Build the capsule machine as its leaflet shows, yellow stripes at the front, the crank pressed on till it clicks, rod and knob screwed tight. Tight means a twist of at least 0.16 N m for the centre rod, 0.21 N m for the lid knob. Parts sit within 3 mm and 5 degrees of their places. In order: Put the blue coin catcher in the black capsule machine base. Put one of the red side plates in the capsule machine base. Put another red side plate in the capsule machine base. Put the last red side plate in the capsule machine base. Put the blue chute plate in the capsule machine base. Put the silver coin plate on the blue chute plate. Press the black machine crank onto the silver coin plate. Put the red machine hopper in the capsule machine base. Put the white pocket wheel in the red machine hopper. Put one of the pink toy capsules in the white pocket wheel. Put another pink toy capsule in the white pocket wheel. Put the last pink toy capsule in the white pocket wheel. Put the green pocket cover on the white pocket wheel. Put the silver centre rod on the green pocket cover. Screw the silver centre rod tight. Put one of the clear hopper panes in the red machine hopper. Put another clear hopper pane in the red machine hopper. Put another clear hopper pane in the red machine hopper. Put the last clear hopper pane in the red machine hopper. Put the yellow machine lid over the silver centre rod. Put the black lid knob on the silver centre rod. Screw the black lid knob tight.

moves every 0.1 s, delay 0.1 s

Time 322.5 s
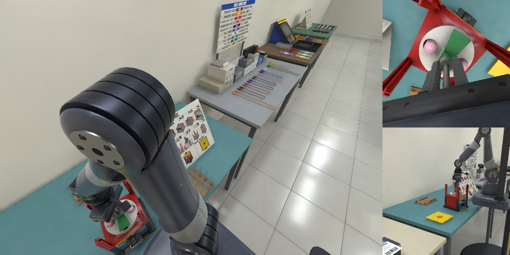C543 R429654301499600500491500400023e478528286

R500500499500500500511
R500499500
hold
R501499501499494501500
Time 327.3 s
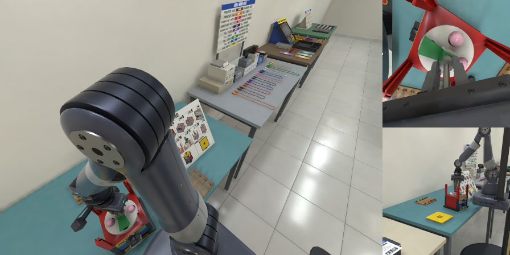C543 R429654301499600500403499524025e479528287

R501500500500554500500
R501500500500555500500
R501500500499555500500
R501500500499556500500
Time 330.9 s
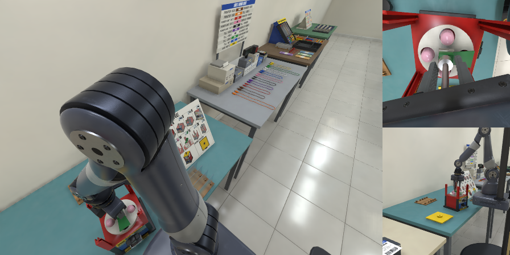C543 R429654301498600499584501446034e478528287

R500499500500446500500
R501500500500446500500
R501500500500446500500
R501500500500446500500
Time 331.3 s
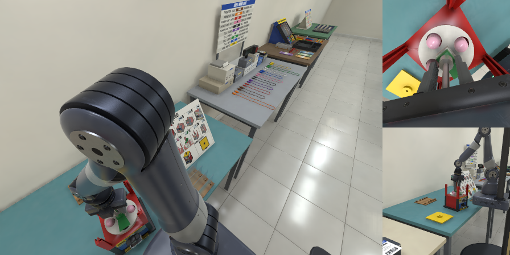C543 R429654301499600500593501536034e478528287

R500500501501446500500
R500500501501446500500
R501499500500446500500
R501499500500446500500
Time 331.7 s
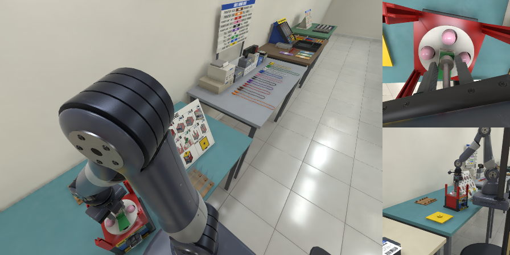C543 R429654301499600500538501593034e478528287

R501500500500460500500
R500500500500482500500
hold
R501499501500500500483
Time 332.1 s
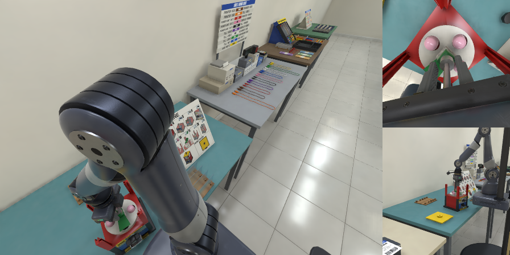C543 R429654301499600500491500600034e478528287

hold
R501500500
hold
hold
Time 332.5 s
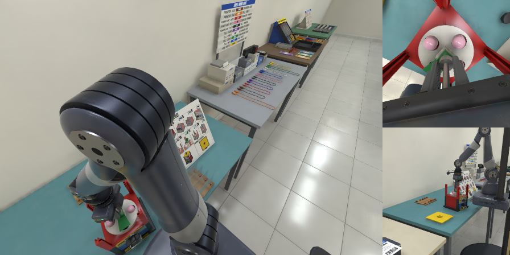C543 R429654301499600500492500600025e478528287

R501500499500515500500
R501500499500537500490
R501500500499551500500
R501500500499555500500
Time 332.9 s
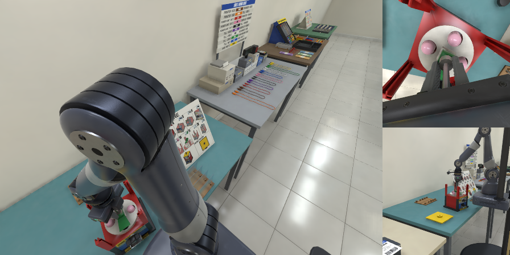C543 R429654301499600500527500596025e478528286

R501500500499555500500
R501500499499555500500
R501500500499555500500
R501500500499554500500
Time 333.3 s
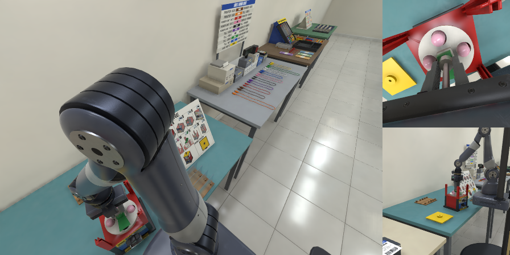C543 R429654301499600500590501543025e478528287

R501500500500554500500
R501500500500555500500
R501500500499541500500
R501500500500520500500
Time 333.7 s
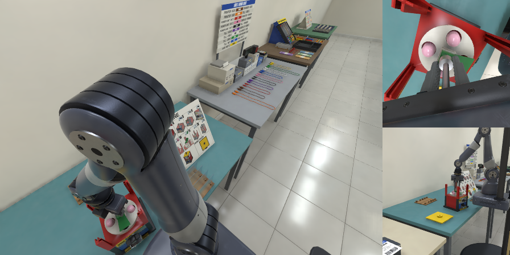C543 R429654301499600500594501466025e478528287

hold
R501500500500500500500
hold
hold
R501500500500506500500
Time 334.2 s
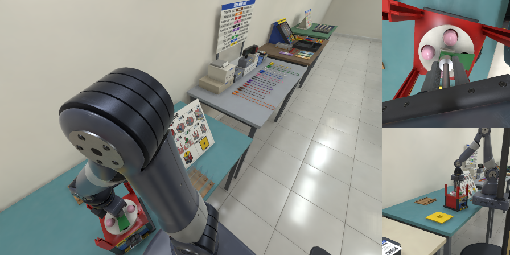C543 R429654301499600500590501457024e478528287

R501500500500517500500
R501500500500523500500
R501500500499525500500
R501500500499525500500
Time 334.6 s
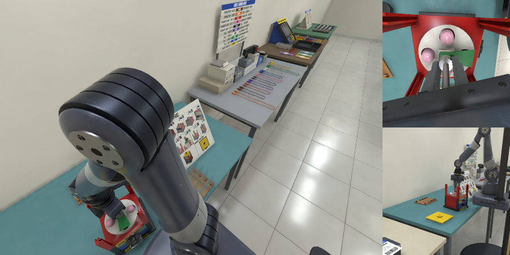C543 R429654301499600500579501439024e478528287

R502500500500527500500
R502500500500520500500
R502500500500509500500
R502500500500503500500
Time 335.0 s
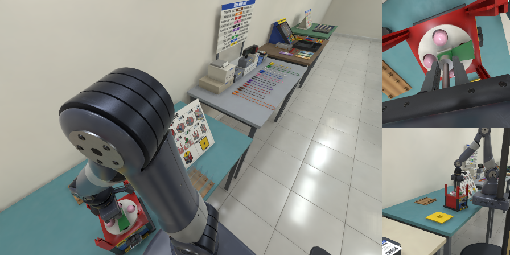C543 R429654301499600500557501418025e478528287

hold
R501500500500501500515
R501500500500501500511
hold
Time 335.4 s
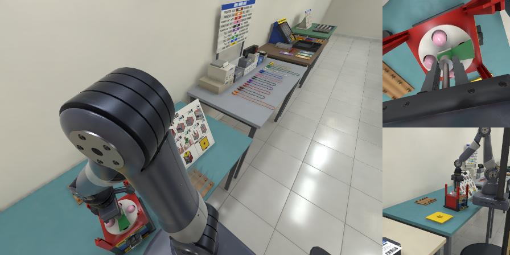C543 R429654301498600500553501415026e478528287

hold
hold
R501493500
R501483500
R501473500
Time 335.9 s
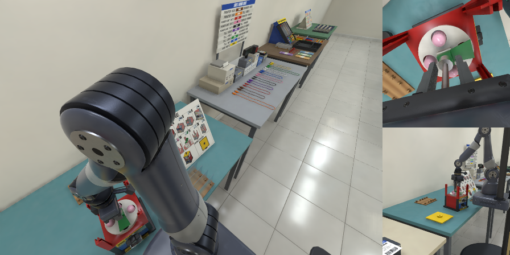C543 R429654301499600500552501415036e479527286

R500466501
R500463501
R501463501
R509468507500499499500
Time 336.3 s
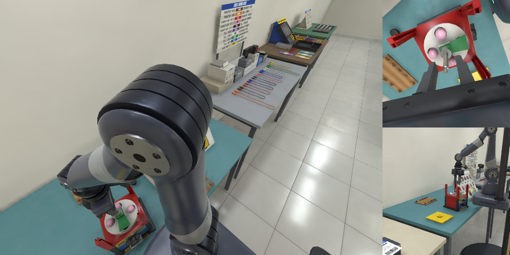C543 R429639301498600500553501415036e491525283

R522478517500498499500
R532493524500497500500
R537508528500497500489
R539516529500496499500
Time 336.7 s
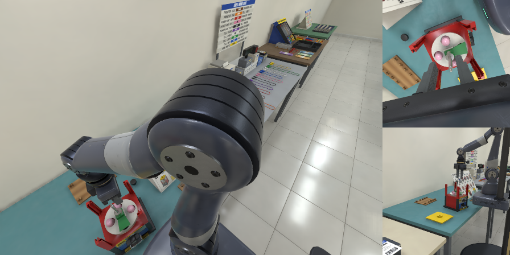C543 R435630306499600500554501416036e503525279

R539518529500496499500
R539518529500496499500
R539518529500496499500
R539519529501496500500
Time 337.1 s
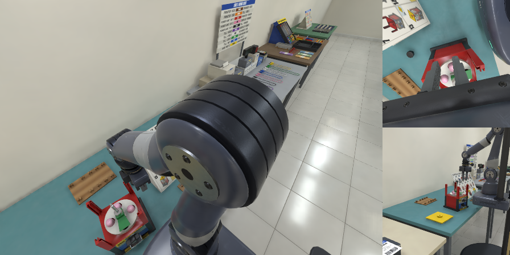C543 R454637320499600499560500420025e504525277

R539519530501496500500
R539518530501496499500
R538518529501497499500
R537517527501497499500
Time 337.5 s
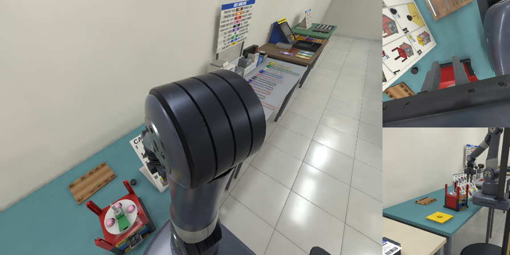C543 R471645332498600499564500423025e499525282

R533516525500497499500
R525513520500497499500
R518509514501498499500
R511505508
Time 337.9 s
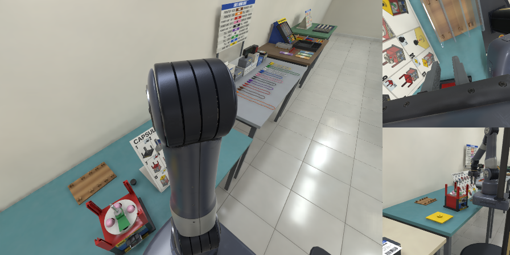C543 R484651342499600499567500426025e497526293

hold
hold
hold
hold
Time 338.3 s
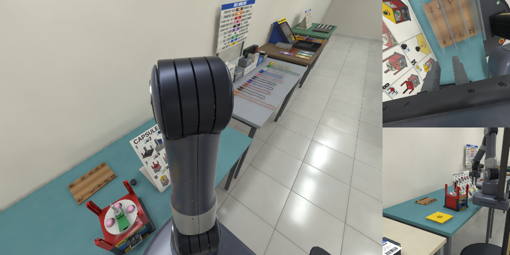C543 R488653345500600500568500426025e497526295

B499501500
B492507500
B481518501
B471527501
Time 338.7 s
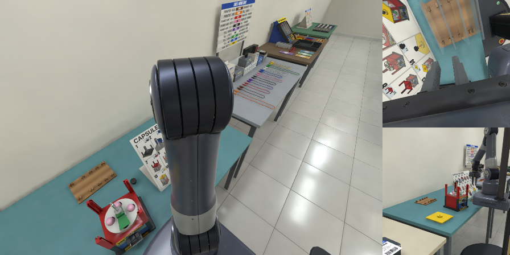C543 R488653344500600500568500426025e497526294

B466531501
B468529501
B475523501
B487512500
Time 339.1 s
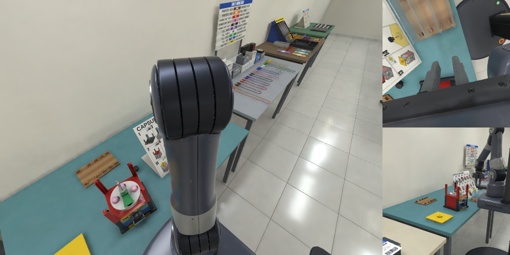C543 R488653345500600500568500426025e497526296

hold
hold
hold
hold
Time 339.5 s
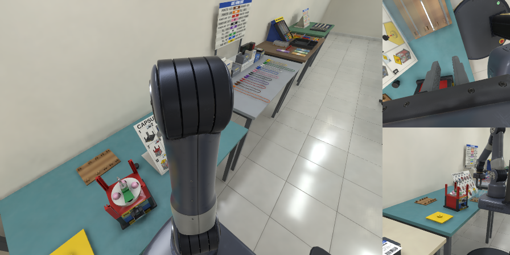C543 R488653345500600500568500426025e497526295

hold
hold
R506502505500499500500
R514505511
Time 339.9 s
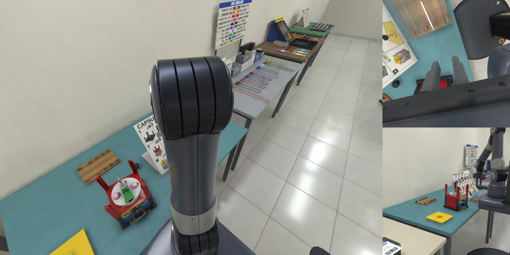C543 R488653345500600500568500427025e497526295

R521508517500498500500
R526510521500497500500
R531512524500497500500
R532513526500496499500
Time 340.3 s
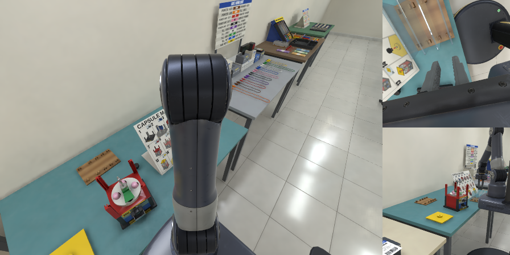C543 R499657353499600500570500429025e499528304

R529511523500496499500
R525509520
R518506514501498500500
R512504509
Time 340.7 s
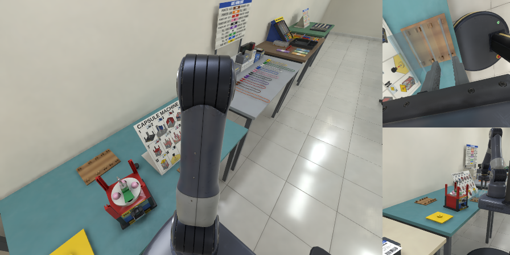C543 R510661362500600499573500432025e504532315

R506502504
R501501501500500499500
hold
hold
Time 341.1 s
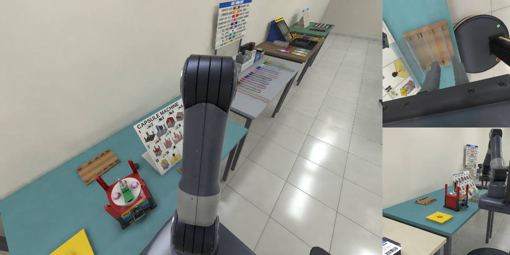C543 R513663364500600500574500433025e506533318

hold
hold
hold
R500499499
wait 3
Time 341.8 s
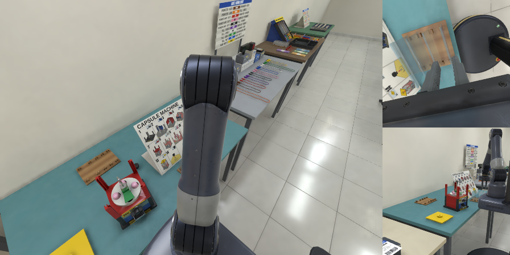C543 R513662364500600500574500433025e506533318

R500508498
R500516495
R500520496
R500521498
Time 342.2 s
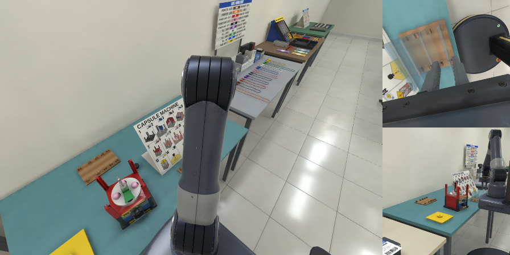C543 R513667363500600500574500433025e506534320

R499519499
R499515500
R499511501
R499508501
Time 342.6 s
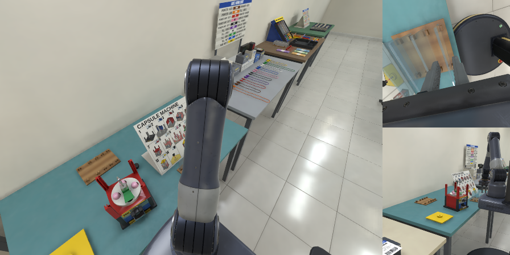C543 R513675362500600500574500433025e507539328

hold
hold
R499500500500499501475
hold
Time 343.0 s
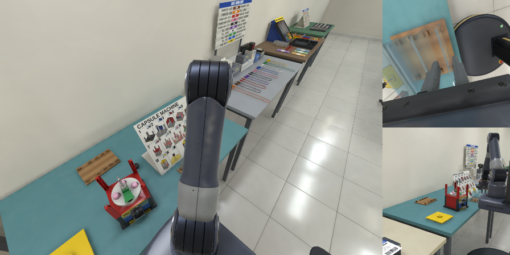C543 R512677363500600500574500433025e507540330

R500500499500500500500
hold
hold
R500499500
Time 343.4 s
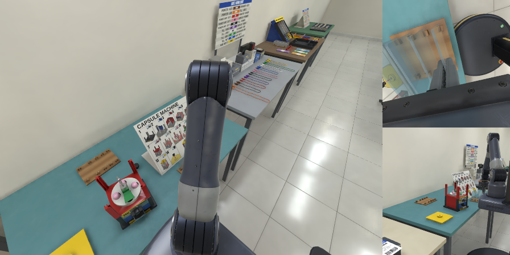C543 R512677363500600500575500433003e507540330

hold
hold
R500491500
R500482500
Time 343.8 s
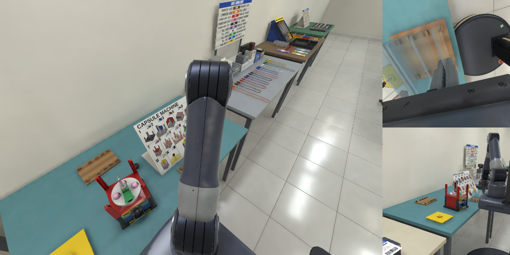C543 R512676363500600500575500433003e507540330

R499478499
R497476499
R494468498500501500500
R490459497
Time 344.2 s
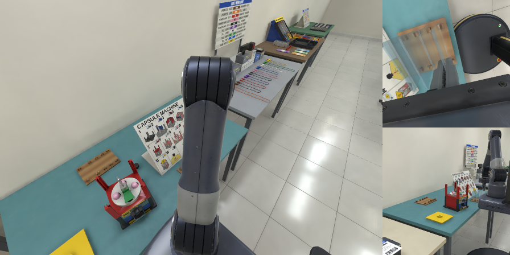C543 R511666362500600500575500433003e506535322

R483451495500501500500
R476448494500502500500
R463457491500503500500
R450469488499503500500
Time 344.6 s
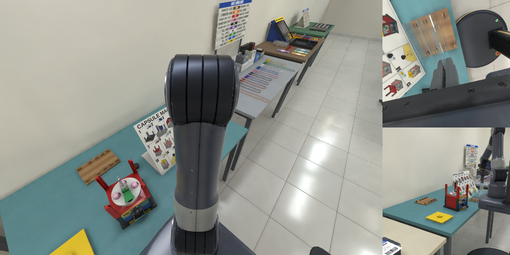C543 R502645360500600501573500431003e501527302

R444475486499503500500
R444476486500504501500
R444477487500504501500
R443477487500504501500
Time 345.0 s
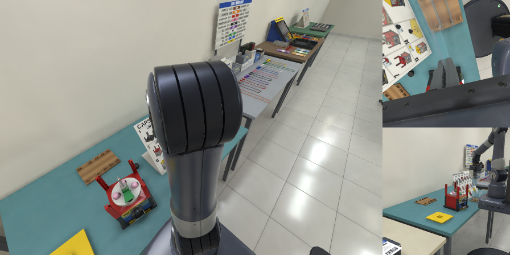C543 R478633355501600500569500428003e498525289

R441476486500504501500
R442476486500504501500
R442476487499504501500
R442477487499504501500
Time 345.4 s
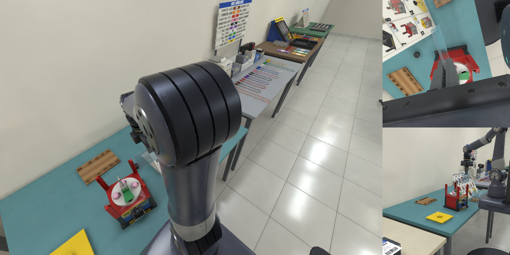C543 R453622348500600501564500424003e496525286

R442481487500504501500
R443485487500504501500
R450496488500503501500
R459506490500503501500
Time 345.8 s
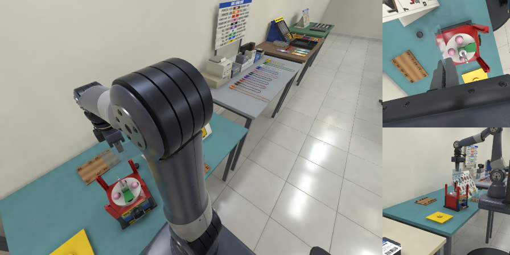C543 R428615343500600500560500420003e489526290

R471510493
R482510497
R492506499500501501500
hold
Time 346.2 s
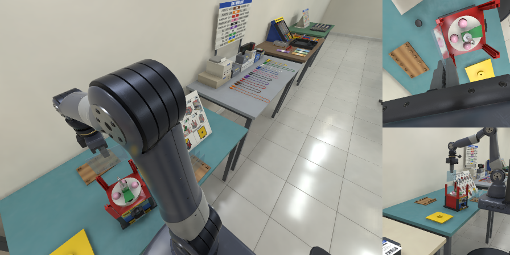C543 R417619340500600500558500419003e481528294

hold
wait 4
R501499501
hold
hold
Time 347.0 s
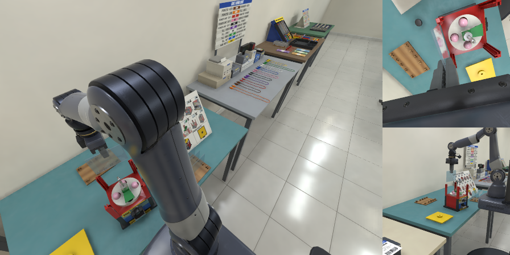C543 R417619340499600500558501418003e481528294

hold
R502505499
R502510499499499499500
R501512499
R501511500
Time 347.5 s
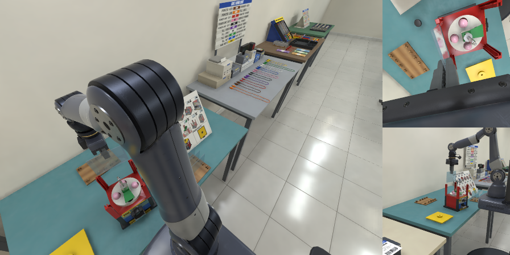C543 R417621340500600500558500419003e480528295

R501509500
R501510499
R501515499
R501521500
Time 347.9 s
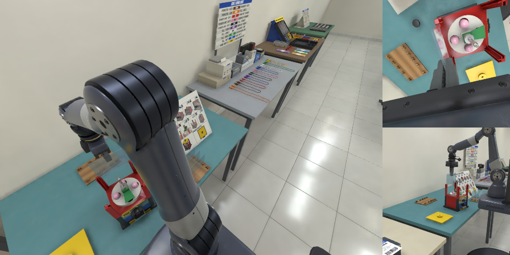C543 R417626340500600500558500419003e478529296

R501525500
R501526500
R501527499
R501526499
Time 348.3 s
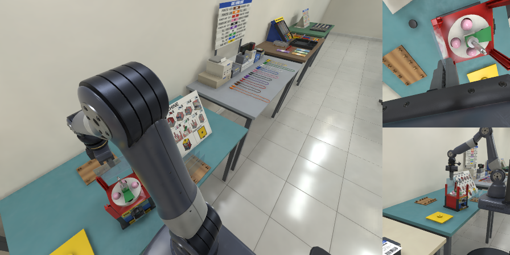C543 R417637340500600500558500419003e474531299

R501521500
R501515500
R501511499
R501508499
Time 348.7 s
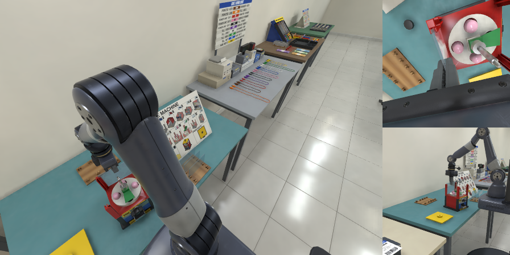C543 R417646340500600500558500419003e470533302

hold
R501502500
hold
hold
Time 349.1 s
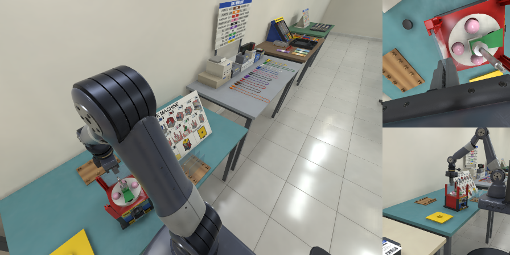C543 R417648340499600499558500419003e469533303

R500500500500500500500
hold
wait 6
R501499500500500500515
R501500500500500500512
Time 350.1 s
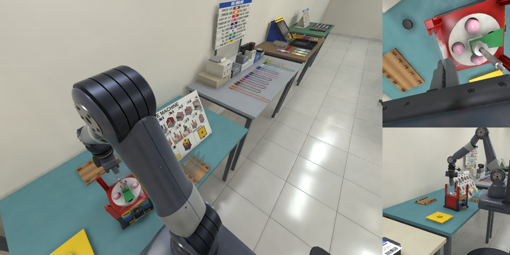C543 R417648340499600499558500419004e469533303

hold
hold
hold
R501493500
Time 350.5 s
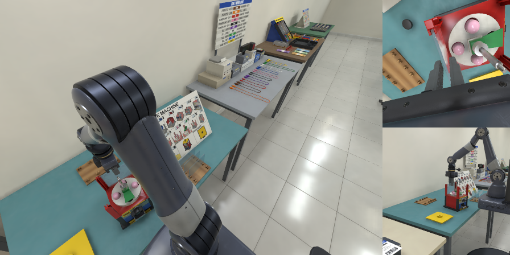C543 R417648340499600499558500419015e469533303

R501484500
R506475501
R516469504500499500500
R529473509500498499500
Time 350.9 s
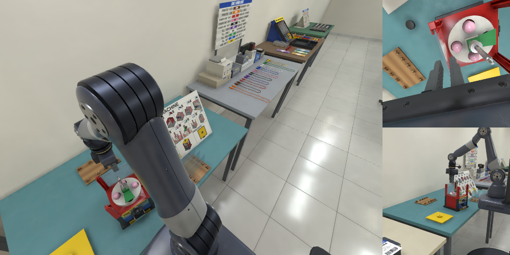C543 R418642340499600499558500419015e473531300

R541483513500497499500
R547497515500497500500
R549506516500497500510
R548513515500496499500
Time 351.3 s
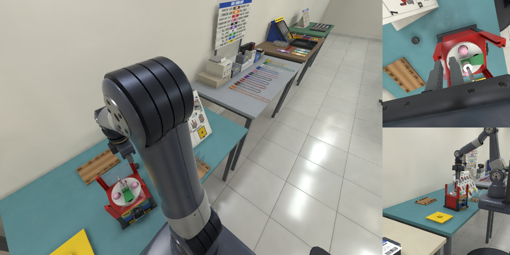C543 R437635346499600499562500421016e484528296

R547517516500496499500
R547519516501497500500
R547519515501497500500
R546519515500496499500
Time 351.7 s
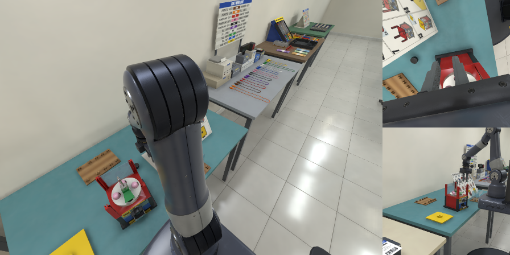C543 R458642353499600500566500425025e489527298

R545519516500497499500
R547520516500497499500
R547520515501496500500
R546520515501496500500
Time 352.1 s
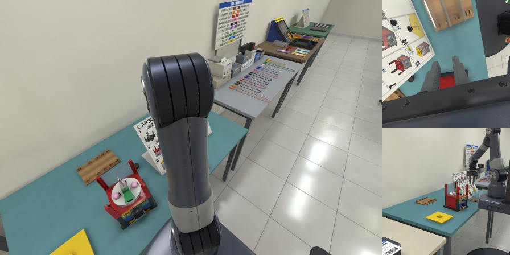C543 R475650359500600499569500428025e493528305

R547520515500497499500
R544519515500497499500
R540517514501497499500
R531514511501498499500
